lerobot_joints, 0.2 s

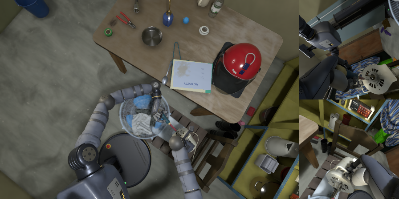R joints 98 0 -112 81 -100 88 -27, 549 35 886, 10 23 -97, 40 -90 -17, 0, tips 17 46 122, 22 53 127, 5 47 122, -12 45 120, -28 51 110. L joints 37 44 -40 66 -38 99 4, 495 201 881, 32 -94 -15, 93 34 -15, 13, tips 25 -29 123, 23 -59 125, 6 -55 122, -10 -44 56, -22 -41 51. Torso joints 653. Camera 413 237 1897, 5 12 -99, 89 -45 -1
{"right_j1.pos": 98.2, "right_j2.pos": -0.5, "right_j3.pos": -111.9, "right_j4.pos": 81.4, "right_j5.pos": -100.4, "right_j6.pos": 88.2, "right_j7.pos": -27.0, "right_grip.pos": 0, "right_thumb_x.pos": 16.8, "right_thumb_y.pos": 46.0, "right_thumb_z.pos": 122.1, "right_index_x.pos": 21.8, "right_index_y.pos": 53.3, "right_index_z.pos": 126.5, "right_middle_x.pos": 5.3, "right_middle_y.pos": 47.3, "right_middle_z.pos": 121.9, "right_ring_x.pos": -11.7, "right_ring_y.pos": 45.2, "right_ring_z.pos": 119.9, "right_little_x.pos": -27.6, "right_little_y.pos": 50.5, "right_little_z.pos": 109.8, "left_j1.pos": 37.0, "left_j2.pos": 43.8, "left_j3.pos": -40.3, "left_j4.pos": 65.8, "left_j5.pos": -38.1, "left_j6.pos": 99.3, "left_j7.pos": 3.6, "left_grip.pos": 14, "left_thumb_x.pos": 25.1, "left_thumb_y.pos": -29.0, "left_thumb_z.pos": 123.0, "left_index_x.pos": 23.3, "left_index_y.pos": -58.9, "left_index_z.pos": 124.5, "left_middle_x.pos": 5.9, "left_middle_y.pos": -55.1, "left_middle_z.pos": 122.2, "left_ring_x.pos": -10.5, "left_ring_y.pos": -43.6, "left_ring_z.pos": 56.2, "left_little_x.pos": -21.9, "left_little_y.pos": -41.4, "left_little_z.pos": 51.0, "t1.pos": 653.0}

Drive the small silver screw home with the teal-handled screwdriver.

{"right_j1.pos": 97.8, "right_j2.pos": -1.3, "right_j3.pos": -111.7, "right_j4.pos": 80.8, "right_j5.pos": -100.2, "right_j6.pos": 87.8, "right_j7.pos": -27.1, "right_grip.pos": 0, "right_thumb_x.pos": 21.5, "right_thumb_y.pos": 79.5, "right_thumb_z.pos": 100.4, "right_index_x.pos": 17.6, "right_index_y.pos": 24.9, "right_index_z.pos": 112.1, "right_middle_x.pos": 5.1, "right_middle_y.pos": 42.7, "right_middle_z.pos": 119.4, "right_ring_x.pos": -11.4, "right_ring_y.pos": 43.6, "right_ring_z.pos": 118.9, "right_little_x.pos": -27.4, "right_little_y.pos": 47.1, "right_little_z.pos": 108.6, "left_j1.pos": 38.4, "left_j2.pos": 43.2, "left_j3.pos": -41.0, "left_j4.pos": 67.7, "left_j5.pos": -43.1, "left_j6.pos": 99.0, "left_j7.pos": -2.0, "left_grip.pos": 0, "left_thumb_x.pos": 19.2, "left_thumb_y.pos": -56.7, "left_thumb_z.pos": 112.9, "left_index_x.pos": 21.0, "left_index_y.pos": -45.5, "left_index_z.pos": 119.5, "left_middle_x.pos": 5.8, "left_middle_y.pos": -47.4, "left_middle_z.pos": 118.4, "left_ring_x.pos": -10.5, "left_ring_y.pos": -43.4, "left_ring_z.pos": 56.0, "left_little_x.pos": -21.2, "left_little_y.pos": -41.0, "left_little_z.pos": 51.6, "t1.pos": 652.7}
